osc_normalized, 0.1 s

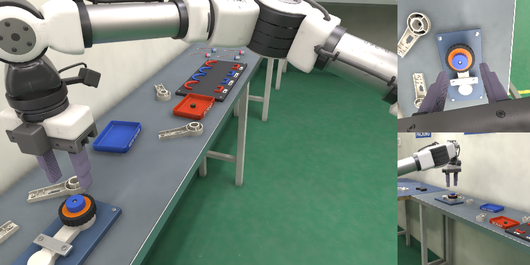R 850 49 118, 0 0 -100, -99 10 0, 46. Camera 585 346 424, 16 -81 -56, -99 -17 -3

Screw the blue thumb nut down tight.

[-0.070, -0.008, 0.100, 0.000, 0.000, 0.000, 0.16]
